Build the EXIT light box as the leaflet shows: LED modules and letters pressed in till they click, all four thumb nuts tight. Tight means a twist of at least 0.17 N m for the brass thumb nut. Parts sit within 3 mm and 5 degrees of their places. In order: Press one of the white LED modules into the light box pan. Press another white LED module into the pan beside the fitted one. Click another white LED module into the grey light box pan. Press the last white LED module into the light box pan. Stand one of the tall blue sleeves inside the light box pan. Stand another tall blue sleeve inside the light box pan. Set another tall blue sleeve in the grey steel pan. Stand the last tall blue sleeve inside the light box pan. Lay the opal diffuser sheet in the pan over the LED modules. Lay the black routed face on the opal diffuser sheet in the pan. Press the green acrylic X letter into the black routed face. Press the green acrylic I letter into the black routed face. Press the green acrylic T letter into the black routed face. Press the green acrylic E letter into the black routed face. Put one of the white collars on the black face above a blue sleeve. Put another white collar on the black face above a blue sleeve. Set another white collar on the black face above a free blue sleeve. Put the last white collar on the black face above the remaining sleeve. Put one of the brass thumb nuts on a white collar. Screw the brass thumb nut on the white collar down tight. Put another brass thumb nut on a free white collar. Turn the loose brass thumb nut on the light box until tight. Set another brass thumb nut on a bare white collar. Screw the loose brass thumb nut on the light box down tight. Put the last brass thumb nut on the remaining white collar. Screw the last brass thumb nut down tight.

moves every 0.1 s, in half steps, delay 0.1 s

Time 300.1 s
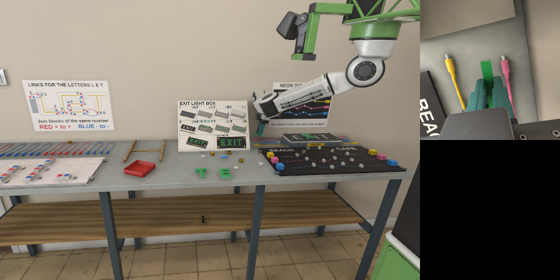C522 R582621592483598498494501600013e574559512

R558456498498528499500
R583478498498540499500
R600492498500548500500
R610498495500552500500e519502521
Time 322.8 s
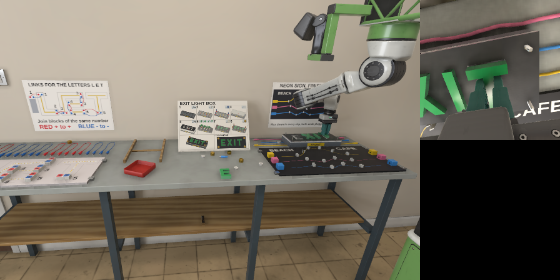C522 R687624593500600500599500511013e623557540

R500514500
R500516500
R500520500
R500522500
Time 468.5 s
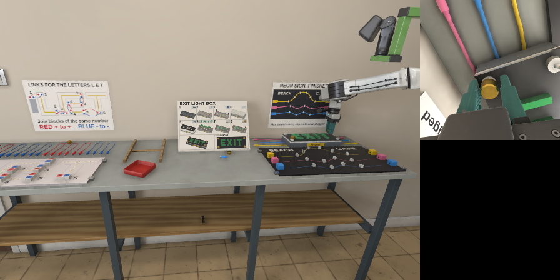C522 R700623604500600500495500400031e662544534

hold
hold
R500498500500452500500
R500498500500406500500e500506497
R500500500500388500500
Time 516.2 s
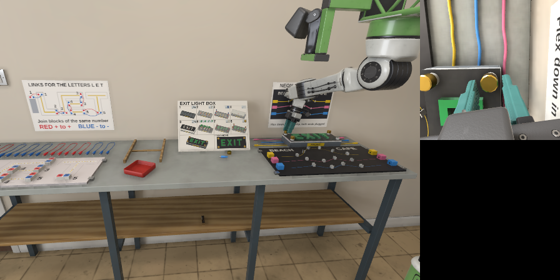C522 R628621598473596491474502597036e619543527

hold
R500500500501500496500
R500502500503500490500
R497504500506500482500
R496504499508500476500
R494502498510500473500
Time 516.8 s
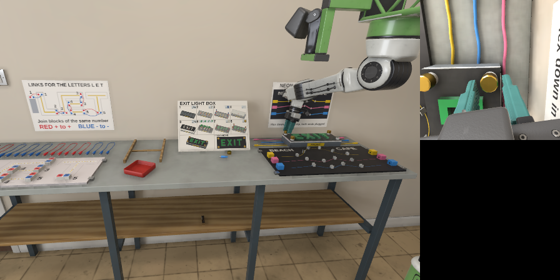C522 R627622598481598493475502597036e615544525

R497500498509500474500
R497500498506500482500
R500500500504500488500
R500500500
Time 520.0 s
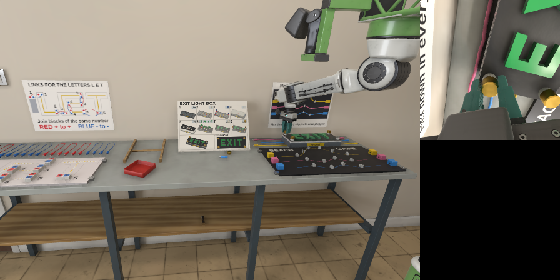C522 R626622597499600499544500410024e603546520

R503502502501584498507
R503502502500546500500
R504502501502480501500
R501502498502420501500e498500499
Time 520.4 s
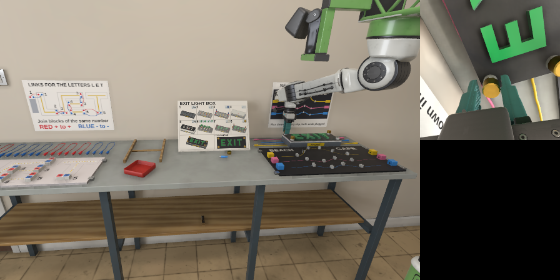C522 R627623598499600500498500400034e604545521

R498500499501392498500
R500498500500388500500
R501500498500388500500
R500500500500388500500e502500501
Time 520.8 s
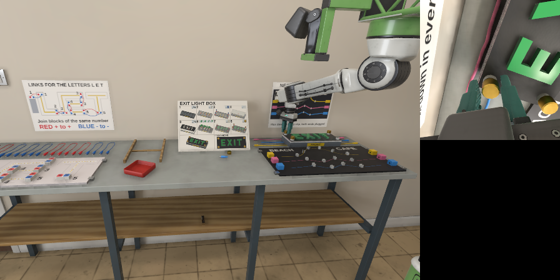C522 R626623597499600500568500427031e604546520

R498500499500386500500
R500498500500386500500
R503500500500386500500
R500498500500386500500e500500500
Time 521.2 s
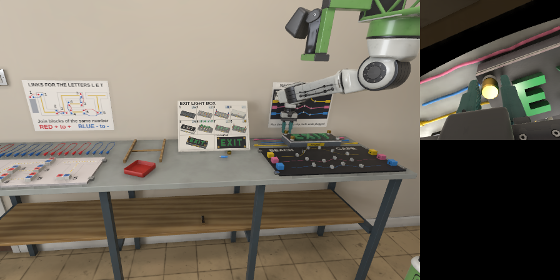C522 R626623597500600500600500502031e604546520

R500498500500388500500
R500498500500388500500
R501500498500386500500
R500500500500386500500e500502497
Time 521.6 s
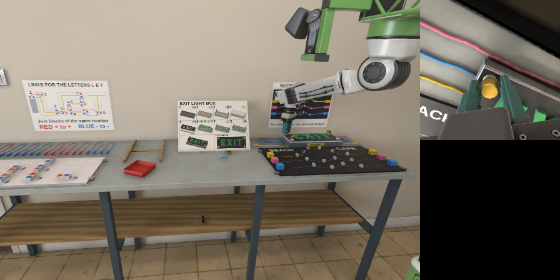C522 R626623597500600499573501568031e604547520

R500500500501388498500
R500498500500388500500
R501500498500386500500
R501500498500392500488e498502499
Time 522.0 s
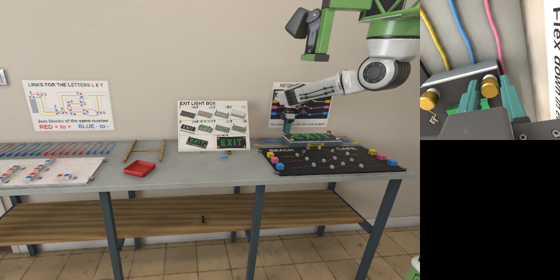C522 R626623597500600499488501599031e604548520

R500500500500420500500
R497498500502458501500
R500500500500522500500
R500498500500580500500
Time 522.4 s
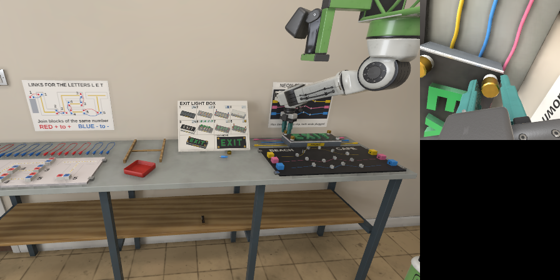C522 R626623597500600500445500584029e604549519

R500498500500608500500
R500498500500614500500e499490504
R500498500500614500500
R500498500500614500500
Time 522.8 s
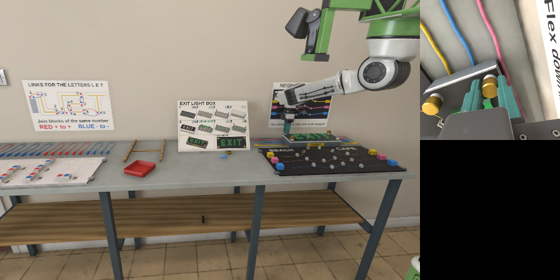C522 R626623597500600499519501598024e604548519

R502498501500614500500
R500498503500614500500
R500498503500614500500e502490504
R500498503503614500500
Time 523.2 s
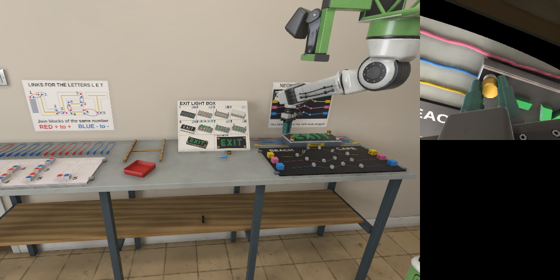C522 R626623597500600499586501551024e604548520

R500498503503612500500
R500498503500612500500
R500498503500614500500e502490504
R503498502501614498500
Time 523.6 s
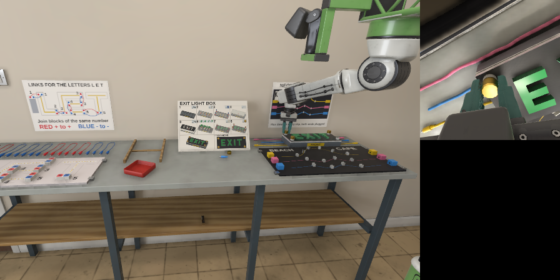C522 R626623597500600499596500471024e604547520

R503498502501614498500
R503498502501614498500
R503498502501614498500e498492503
R503500502501608498510
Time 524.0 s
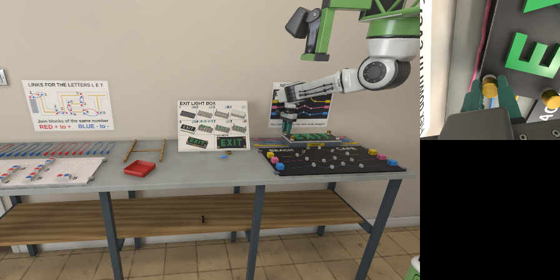C522 R626623597499600500551500414024e604546520

R503498502500582500507
R503498502500552500500
R504498501501526498500
hold
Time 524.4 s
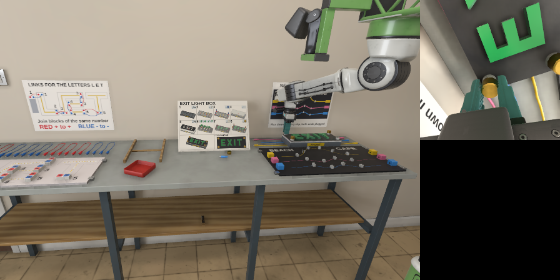C522 R626623597499600500490500400024e604545521

hold
hold
hold
hold
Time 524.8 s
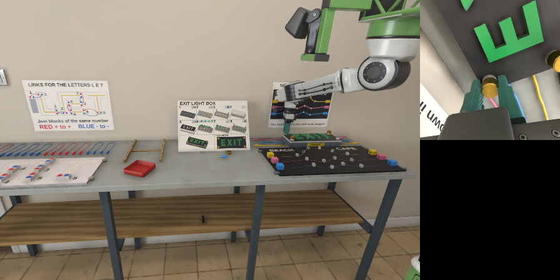C522 R626623597500600500489500401025e603545520

R500500500
hold
hold
hold
R500498500500454500500
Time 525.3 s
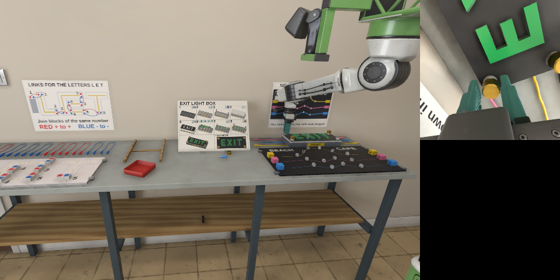C522 R626623597500600500489500401031e603545520

R500498500500406500500
R501500498500388500500e500500500
R501500498499388502500
R500500500499386502500
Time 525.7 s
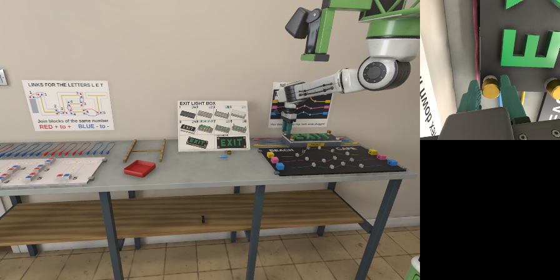C522 R626623597500600500542500409031e603545520

R500500500500386500500
R500500500500388500500
R498498499500388500500e498500499
R501498498500386500500
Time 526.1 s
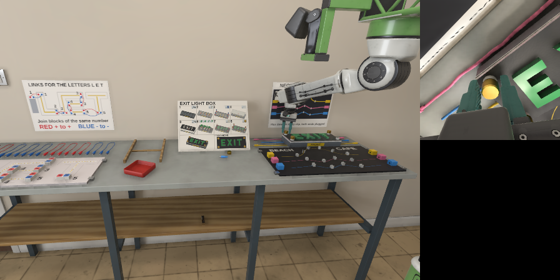C522 R626623598500600500595500470031e604547520

R498498499500386500500
R501500498500388500500
R500500500500388500500e500500500
R500500500500386500500
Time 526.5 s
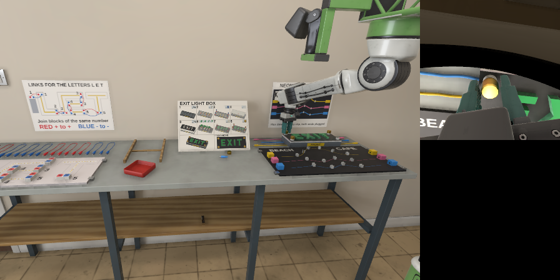C522 R626623597500600499586500551031e604548520

R500498500500386500500
R503498500500386500500
R500500500500388500500e500500500
R500500500500388500500
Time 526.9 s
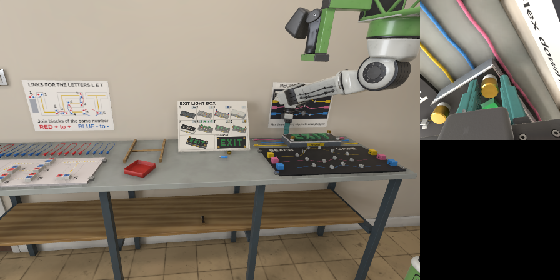C522 R626623597500600499519500598031e604548520

R500498500502392501489
R501500498500418500500
R500500500500456500500
R498500499500522500500
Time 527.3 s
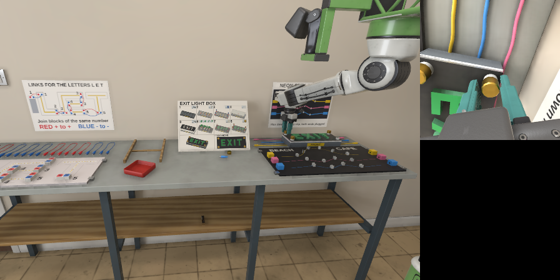C522 R627623597500600500448500585031e604549519

R500498500500580500500
R500498500500608500500e498490503
R500498500500612500500
R500498500500614500500
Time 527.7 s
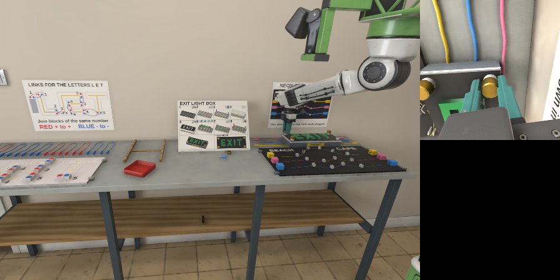C522 R627623597500600500478501597024e604549519

R499498502500614500500
R499498502500614500500e502494501
R500498503500614500500
R500500503500614500500e502488504
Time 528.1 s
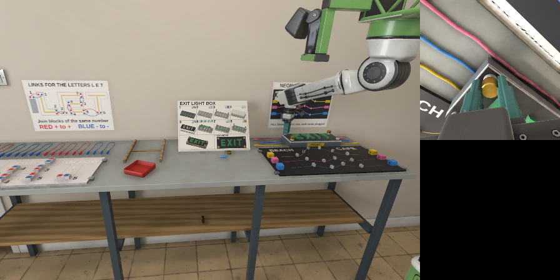C522 R626623597500600499566501575024e604548520

R500500503503614500500
R500500503503614500500
R500500503500614500500
R502500504500614500500
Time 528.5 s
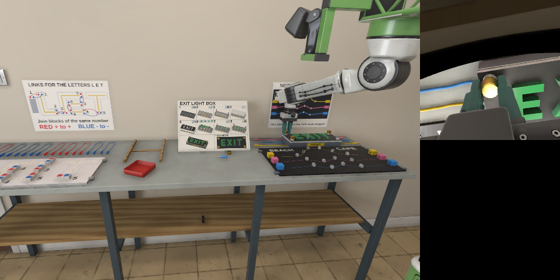C522 R626623597500600499600500502024e604547520

R502500504501614498500e500492503
R502500504501614498500
R502500504501614498500
R503500502501614498500
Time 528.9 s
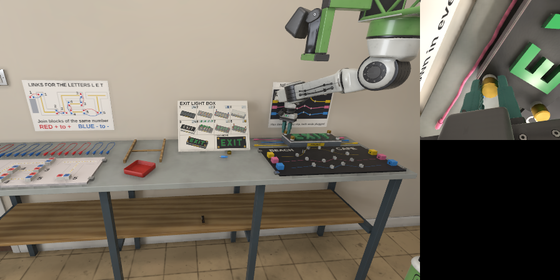C522 R626623597500600499568500427024e604546520

R503500502501608498510
R503500502501582498507e499494502
R504500501502544501500
R503498500502480501500
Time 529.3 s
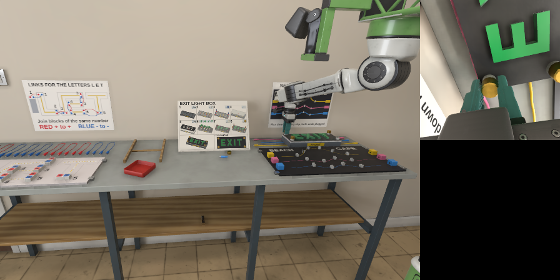C522 R626623597500600500501500400027e604545520

R500498500500420500500
R500500500500392500500
R502500501500388500500e503500500
R501498498500388500500
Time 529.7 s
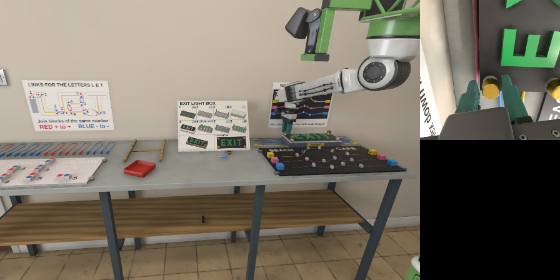C522 R626623597499600500542500409034e604546520

R498498499500386500500
R500500500500386500500
R500500500500386500500e501502498
R501500498500388500500
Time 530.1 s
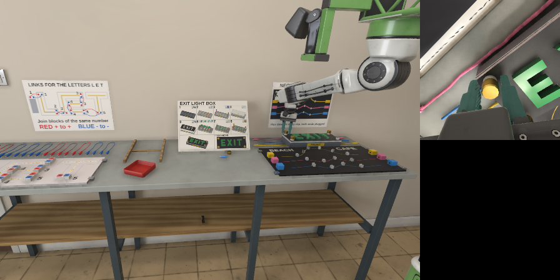C522 R626623597499600500595500470031e604546520

R500498500500388500500
R500498500500386500500
R500498500500386500500e498500499
R500500500500388500500
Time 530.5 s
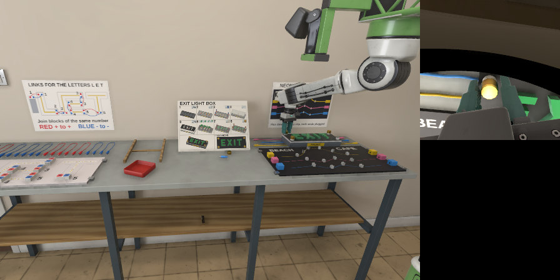C522 R626623597500600499591500542031e605548520

R500500500500388500500
R501500498500386500500
R500500500502386501500e497502498
R500500500500386500500
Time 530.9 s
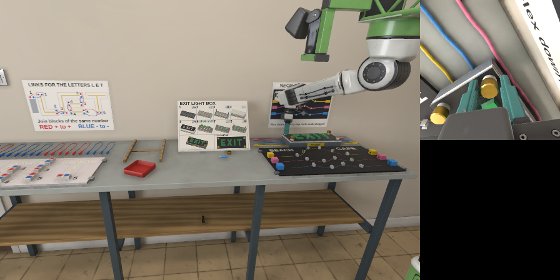C522 R627623597501600499520501598031e605549520

R500498500500392500488
R501500498500418500500
R500498500500448500500
R498498499500476500500
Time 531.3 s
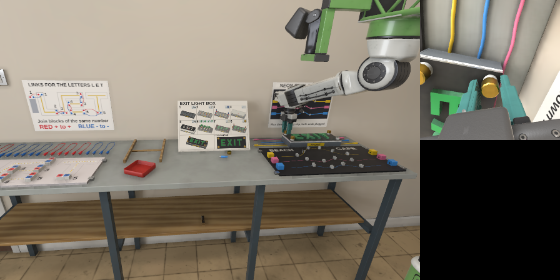C522 R627623597501600500448500585031e605549519

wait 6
R502498501
hold
hold
R502498501500546500500e500492500
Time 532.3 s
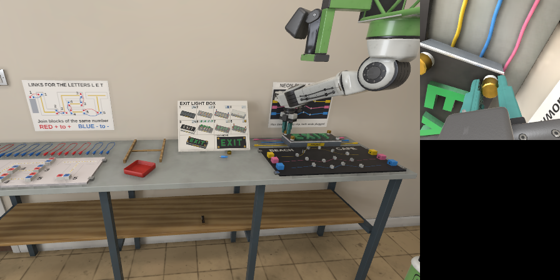C522 R626623597501600500439501579024e605550519

R502498501500592500500
R502498501500612500500
R502498501500614500500
R502498501500614500500e499490502
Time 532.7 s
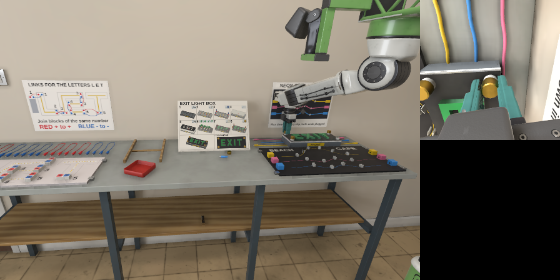C522 R626623597500600499488501599024e605549519

R502498501501614498500
R502498501500614500500
R500498503500616500500
R502498504500616500500e502490501
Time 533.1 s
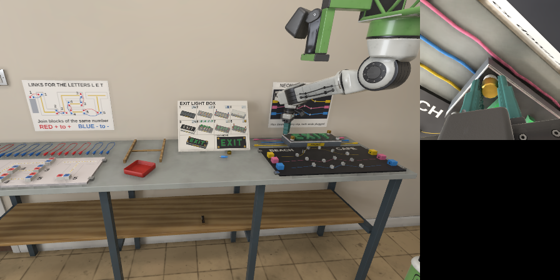C522 R626623597500600499565501576024e604548520

R502498504501614498500
R502500504501614498500
R502500504503614500500
R502500504503616500500e498492503
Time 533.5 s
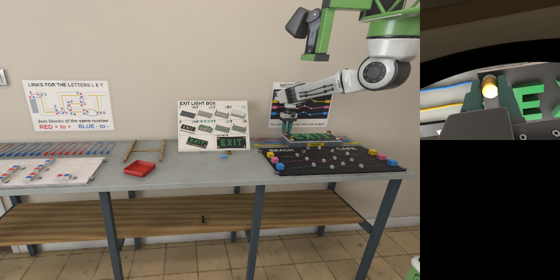C522 R626623597500600499599500513024e604547520

R503500502501616498500
R503500502501614498500
R505500504501614498500
R505500504501614498500
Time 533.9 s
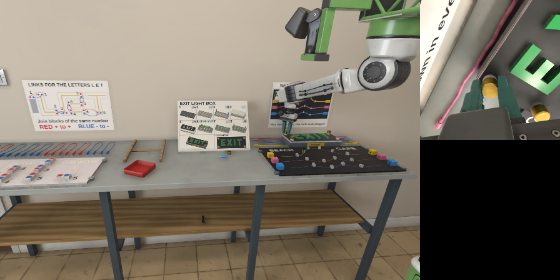C522 R626623597499600499569500427024e604546520

R505500504501610498510e500492503
R506500502501584498507
R504500501500546500500
R504500501500480500500
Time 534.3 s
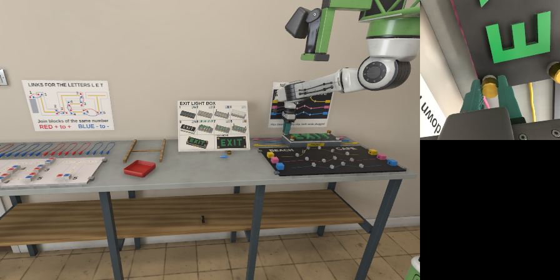C522 R626623597500600500501500400024e604545521

R503500502500422500500
R500498500500394500500
R498498499500388500500
R498500499500386500500e498500499
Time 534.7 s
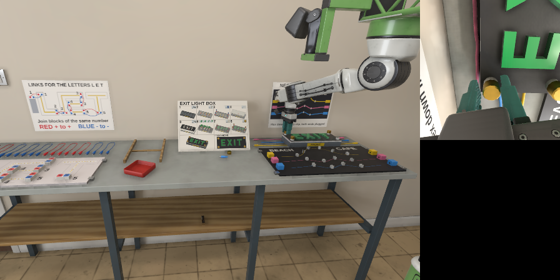C522 R627623598500600500532500405031e605546521

R500500500502386501500
R500498500502386501500
R501500498500386500500
R501500498500388500500e502500501
